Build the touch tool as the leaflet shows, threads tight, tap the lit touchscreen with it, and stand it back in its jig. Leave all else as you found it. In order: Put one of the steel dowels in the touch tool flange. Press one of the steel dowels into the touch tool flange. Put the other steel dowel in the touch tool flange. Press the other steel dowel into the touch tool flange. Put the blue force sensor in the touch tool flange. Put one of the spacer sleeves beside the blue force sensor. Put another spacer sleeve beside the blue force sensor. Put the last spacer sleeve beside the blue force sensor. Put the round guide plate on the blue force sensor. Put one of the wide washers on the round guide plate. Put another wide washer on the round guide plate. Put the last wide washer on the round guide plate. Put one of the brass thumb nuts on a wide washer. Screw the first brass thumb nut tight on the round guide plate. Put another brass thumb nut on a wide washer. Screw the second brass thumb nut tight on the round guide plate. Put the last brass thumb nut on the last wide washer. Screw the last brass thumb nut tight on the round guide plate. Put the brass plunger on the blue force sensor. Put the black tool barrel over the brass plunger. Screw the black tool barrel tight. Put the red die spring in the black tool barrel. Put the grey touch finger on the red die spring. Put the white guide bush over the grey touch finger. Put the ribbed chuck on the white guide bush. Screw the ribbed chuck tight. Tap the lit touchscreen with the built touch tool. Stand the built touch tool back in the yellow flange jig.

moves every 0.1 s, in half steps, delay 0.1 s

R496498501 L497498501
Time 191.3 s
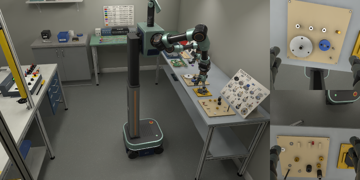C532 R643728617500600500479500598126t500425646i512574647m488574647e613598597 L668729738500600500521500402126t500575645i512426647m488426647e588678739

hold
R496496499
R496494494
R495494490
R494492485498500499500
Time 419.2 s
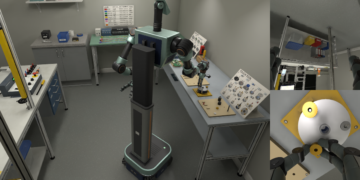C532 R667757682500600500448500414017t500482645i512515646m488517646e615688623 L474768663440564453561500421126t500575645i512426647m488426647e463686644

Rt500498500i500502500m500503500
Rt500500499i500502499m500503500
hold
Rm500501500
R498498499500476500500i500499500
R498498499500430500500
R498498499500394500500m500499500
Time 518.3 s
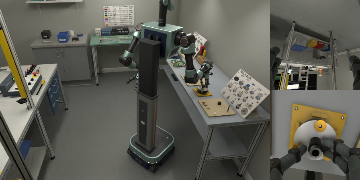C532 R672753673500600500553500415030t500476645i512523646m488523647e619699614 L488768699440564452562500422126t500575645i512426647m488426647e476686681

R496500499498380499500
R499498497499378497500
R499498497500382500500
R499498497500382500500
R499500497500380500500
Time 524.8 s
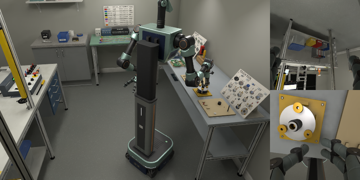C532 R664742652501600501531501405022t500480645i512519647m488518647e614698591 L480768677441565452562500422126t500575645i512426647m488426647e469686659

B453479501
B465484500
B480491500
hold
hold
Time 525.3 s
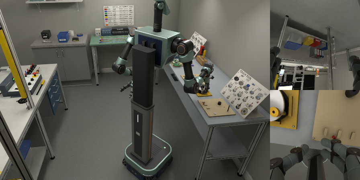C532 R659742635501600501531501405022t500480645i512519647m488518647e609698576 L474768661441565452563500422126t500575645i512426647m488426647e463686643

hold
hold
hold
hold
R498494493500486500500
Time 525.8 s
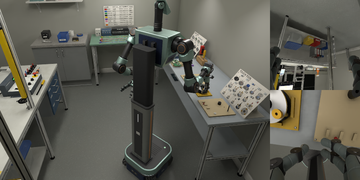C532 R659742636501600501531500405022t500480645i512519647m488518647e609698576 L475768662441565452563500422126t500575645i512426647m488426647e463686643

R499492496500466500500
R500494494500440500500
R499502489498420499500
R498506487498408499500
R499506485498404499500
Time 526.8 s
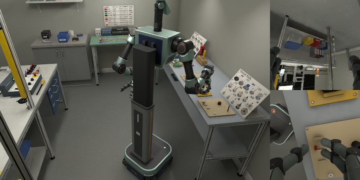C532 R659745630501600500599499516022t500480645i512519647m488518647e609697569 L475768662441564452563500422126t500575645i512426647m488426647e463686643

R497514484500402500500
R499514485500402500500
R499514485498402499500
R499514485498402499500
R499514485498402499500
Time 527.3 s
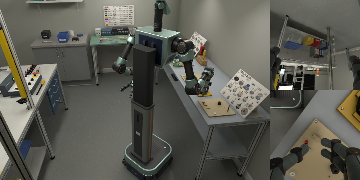C532 R659749626502600500542500591022t500480645i512519647m488518647e609696565 L475768662441565452563500422126t500575645i512426647m488426647e463686643

R498514487500404500500
R498516487500404500500
R499518485501402498500
R499516485499404497500
R499518485498404499500
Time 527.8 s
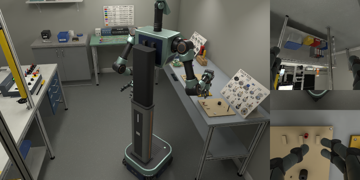C532 R659753623502600501467500594022t500480645i512519647m488518647e608694561 L475768662441565452563500422126t500575645i512426647m488426647e463686643

R499518485498404499500
R500520487500404500500
R498522487500402500500
R498522487498412499500
R500520487499426497500
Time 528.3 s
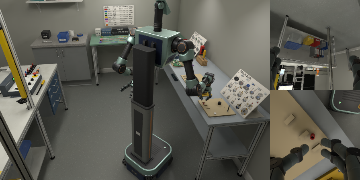C532 R659759619501600501408501539022t500480645i512519647m488518647e608693558 L475768662441565452563500422126t500575645i512426647m488426647e463686643

R499518491501448498500
R499514496500468500500
hold
R499500502500496500500
hold
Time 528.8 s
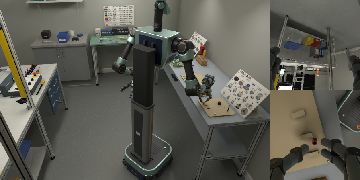C532 R659762618501600502401501513022t500480645i512519647m488518647e607693558 L475768662441565452563500422126t500575645i512426647m488426647e463686643

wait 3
R500500500
hold
hold
R499498502
hold
hold
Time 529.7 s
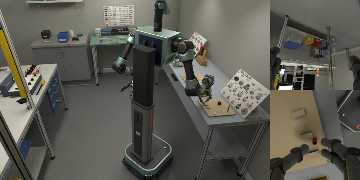C532 R659762619501600502401501513022t500480645i512519647m488518647e607693558 L475768662441565452563500422126t500575645i512426647m488426647e463686643

R499510502497500501500
R500520506
R500522506497500501500
R499518504
R500510500
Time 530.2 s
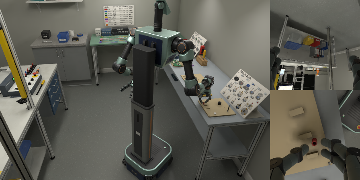C532 R659766620500600500401500513022t500480645i512519647m488518647e606695562 L475768662441565452563500422126t500575645i512426647m488426647e463686643

hold
hold
Rt500504500i500496500m500496500
Ri500495500m500495500
Rt500504500i500495500m500495500
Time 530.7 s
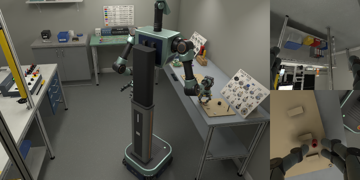C532 R659767619500600500401500513019t500481645i512518647m488517647e606695562 L475768662441565452563500422126t500575645i512426647m488426647e463686643

Rt500504500i500495500m500495500
Rt500504500i500495500m500495500
R498500499t500504500i500495500m500495500
Rt500504500i500494500m500495500
Rt500502501i500494500m500494500
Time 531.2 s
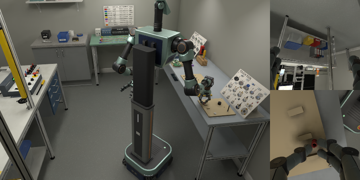C532 R659767619500600500401501513006t500487645i512511647m488510647e606695562 L475768662441565452563500422126t500575645i512426647m488426647e463686643

Rt500501500i500498499m500499500
Rt500503498i500497498m500499499
hold
Rt500506498i500495498m500497499
Rt500505499
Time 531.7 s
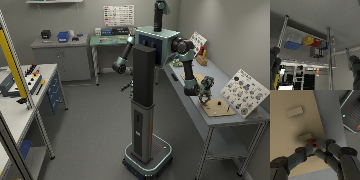C532 R659767619500600500401500513003t500488645i512510647m488507646e606695562 L475768662441565452563500422126t500575645i512426647m488426647e463686643

hold
hold
R501486504499506502500
R502474511499516504500
R510462533499542508500
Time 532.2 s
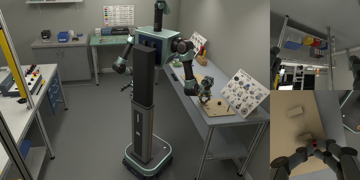C532 R659765620500600500401500516001t500489645i512510647m488504646e607695563 L475768662441565452563500422126t500575645i512426647m488426647e463686643

R516458552499570515500
R520456566500588517500
R520458570502592520500
R520460570506596519500
R520464566511596518500
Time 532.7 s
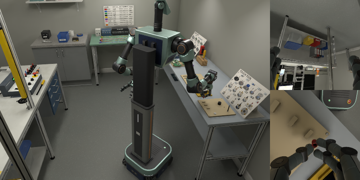C532 R664754637486599507440486579001t500489645i512510647m488504646e616696576 L475768662441564452563500422126t500575645i512426647m488426647e463686643

R518466565514596515500
R518466565514596513500
R517468567517596512500
R517472567518596508500
R514474568520596505500
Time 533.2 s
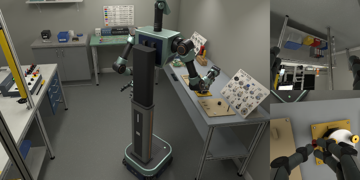C532 R668747653489595529514473595001t500489645i512510647m488504646e619695580 L475768662441564452563500422126t500575645i512426647m488426647e463686643

R513476568520594503500
R510482556519580500500
R508490545515564499500
R505498529510544497500
R502502518505526498500
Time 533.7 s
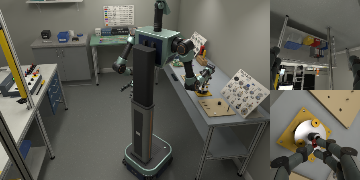C532 R672743668514589543571461559001t500489645i512510647m488504646e610699586 L475768662441565452563500422126t500575645i512426647m488426647e463686643

R500504506503512499500
hold
hold
hold
R501502498498500499500
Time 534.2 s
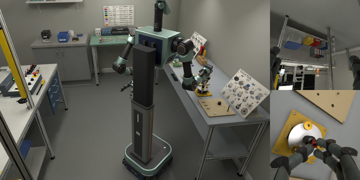C532 R673744670518589543575460552001t500489645i512510647m488504646e608699587 L475768662441564452563500422126t500575645i512426647m488426647e463686643

R501506498496500501500
R501508498496500501500
R501506498
R499502497
R498500495
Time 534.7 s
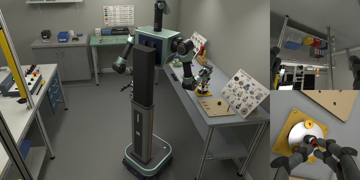C532 R673745670518590541575461553001t500489645i512510647m488504646e608699588 L475768662441564452563500422126t500575645i512426647m488426647e463686643

R498498495498500499500
R499498497495500502500
R499498502488500504500
R501498504482500509500
R502500505475500510500
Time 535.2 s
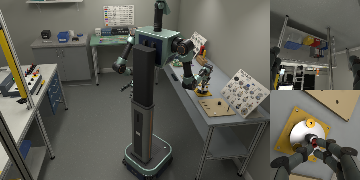C532 R673745670514594532577469556001t500489645i512511647m488504646e609699593 L475768662441565452563500422126t500575645i512426647m488426647e463686643

R502500507473500510500
R502500507473500510500
R501500504478500509500
R501498503485502506500
hold
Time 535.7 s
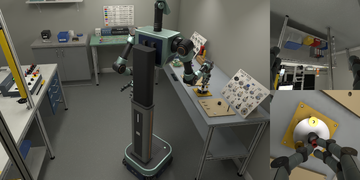C532 R673746671508599515579485560001t500489645i512511647m488504646e614695605 L475768662441564452563500422126t500575645i512426647m488426647e463686643

hold
hold
hold
R499502502492498504500
R501502504485498507500t500502499i500495499
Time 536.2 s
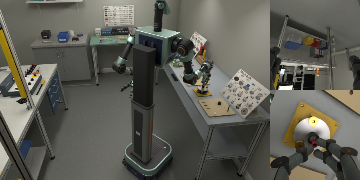C532 R673746671507599512579487560001t500489645i512511647m488504646e614695607 L475768662441565452563500422126t500575645i512426647m488426647e463686643

R501500504487500506500t500501500i500498500
Rt500499500i500501500m500501500
Rt500498500i500503500m500503500
Rt500497500i500505500m500504500
Rt500496499i500506500m500505500
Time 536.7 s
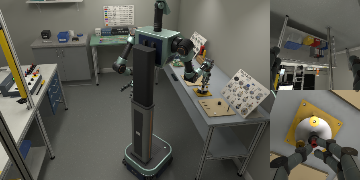C532 R673746671504600506579493561005t500487646i512512647m488506646e616693611 L475768662441564452563500422126t500575645i512426647m488426647e463686643

Rt500494500i500507500m500510501
Rt500496500i500504500m500509501
Rt500498500i500501500
hold
Rm500502500
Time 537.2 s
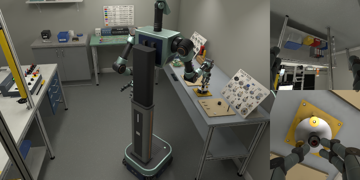C532 R673747671504600507579493561018t500482645i512517647m488517646e616693611 L475768662441564452563500422126t500575645i512426647m488426647e463686643

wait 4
R499498497
hold
hold
R497496497511502493500
R498494495522508484500
R494490492541518474500
R494486492557526469500
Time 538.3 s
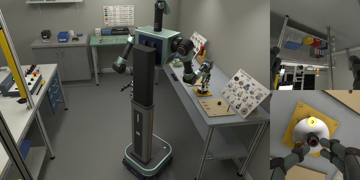C532 R674746671514597521581476554018t500482645i512517647m488517647e610697602 L475768662440564452563500422126t500575645i512426647m488426647e463686643

R493482489569532471500
R494480492575534479500
R496482492576536488500
R498484487575538496500t500497500i500503499m500503500
R504492463564534499500
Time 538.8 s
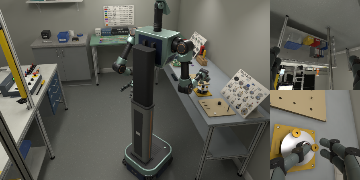C532 R673741670542564564584446500019t500481645i512517647m488517647e596700573 L474768662441565452563500422126t500575645i512426647m488426647e463686643

R508500435549528498500
R510508408533520497500
R514512391521512495500
R517514383513508494500
R518516388508506496500
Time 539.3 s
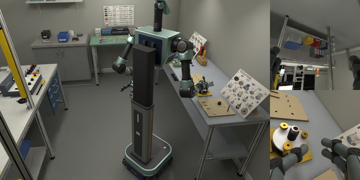C532 R677742644555543572580448470024t500479645i512520646m488520647e596690548 L475768662441565452563500422126t500575645i512426647m488426647e463686643

R514514412505504498500
R508510439504504499500
R507508454
R507508456503504499500
R508508452
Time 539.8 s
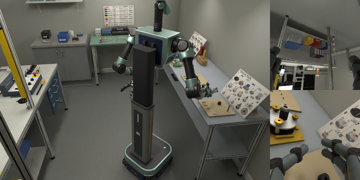C532 R679744629556541572579449467024t500479645i512520646m488520647e601681536 L475768662441565452563500422126t500575645i512426647m488426647e463686643

R510510429504506499500
R515514401508510501500
R516518385514516503500
R516518385518520504500
R518518394527530503500 L499500502
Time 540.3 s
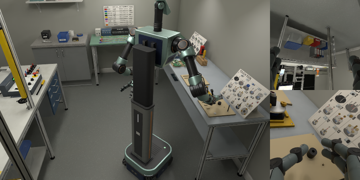C532 R684749601564534568575455452024t500479645i512520646m488520647e604671527 L475768662441565452563500422126t500575645i512426647m488426647e463686643

R521522402535542502500
R525528428547552499500
R530532457554558496500
R532536486558558492500
R532536505551554492500
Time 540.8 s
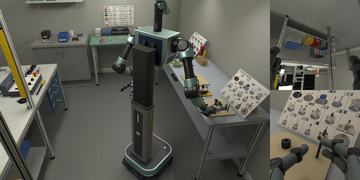C532 R691755587589509545546483413024t500479645i512520646m488520647e596686541 L474768662441565452563500422126t500575645i512426647m488426647e463686643

R527530514538542494500
R521522512525528496500
R511510506512514496500
R503502503
R500500500500502500500
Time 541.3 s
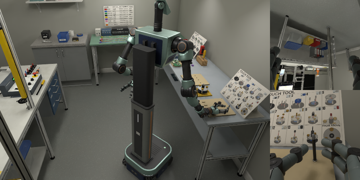C532 R696760588597498525525500403024t500479645i512520646m488520647e598695557 L475768662441565452563500422126t500575645i512426647m488426647e463686643

hold
R499498502
R509498505499500502500
R518498508
R528498512499500502500
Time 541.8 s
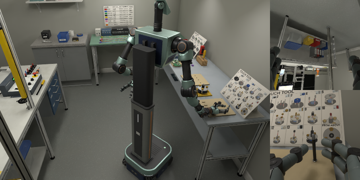C532 R698760589597499525525500403024t500479645i512520646m488520647e599695558 L475768662441565452563500422126t500575645i512426647m488426647e463686643

R528500512499500502500
R525498508
R517500506
R509498503
hold
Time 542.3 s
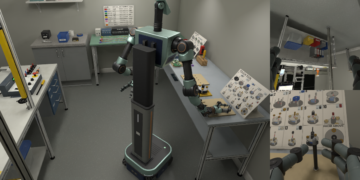C532 R703760591597500525525500403024t500479645i512520646m488520647e603695560 L475768662441565452563500422126t500575645i512426647m488426647e463686643

R500498500
Rt500503500i500498500m500497500
Rt500505500i500496500m500495500
Rt500505500
Rt500505500i500496500m500495500
Rt500505500i500496500m500495500
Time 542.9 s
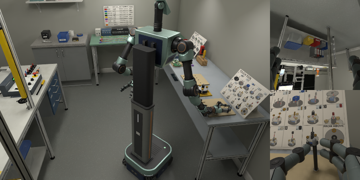C532 R703760591597500525525500403013t500485645i512516646m488515647e603695560 L475768662441565452563500422126t500575645i512426647m488426647e463686643

Rt500505500i500496500m500495500
Rt500505500i500496500m500495500
Rt500505500i500496500m500495500
Rt500501500i500496500m500499500
Rt500501499i500500501m500498499
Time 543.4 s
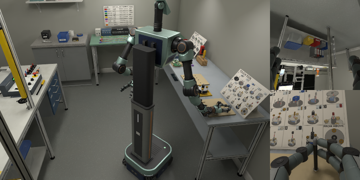C532 R703760591597500525525500403005t500489646i512512647m488511647e603695560 L475768662441565452563500422126t500575645i512426647m488426647e463686643

Rt500506497i500497499m500495498
Rt500512495i500494497m500491496
Rt500514494i500491496m500489496
Ri500491496
Rm500489495
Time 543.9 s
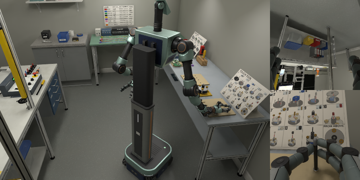C532 R703760591597500525525500403003t500491645i512511646m488510647e603695560 L475768662441565452563500422126t500575645i512426647m488426647e463686643

hold
hold
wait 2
R499500502
R499500504
hold
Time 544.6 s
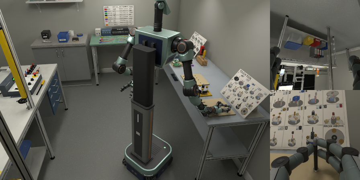C532 R703760591597500525525500403003t500491645i512511646m488510647e603695561 L475768662441565452563500422126t500575645i512426647m488426647e463686643

hold
R500500500
R500498500
R500488500
R499474502
R494464513500498500500
R486462529500494500500
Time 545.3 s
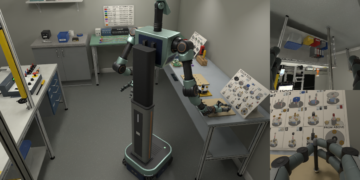C532 R703756592597501525525500403003t500491645i512511646m488510646e601694556 L475768662440564452563500422126t500575645i512426647m488426647e463686643

R474460557501490496500
R464458587502486494500
R454458609502482494500
R451458618502480494500
R446458625502480494500
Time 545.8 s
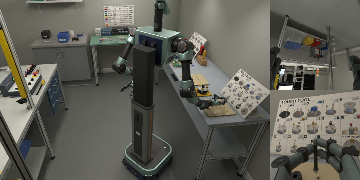C532 R695747611594497535535500406003t500491645i512511646m488510646e592695556 L475768662441565452563500422126t500575645i512426647m488426647e463686643

R446460625504480495500
R447464623504478495500
R448466626502478494500
R449468622502478494500
R450472620502480494500
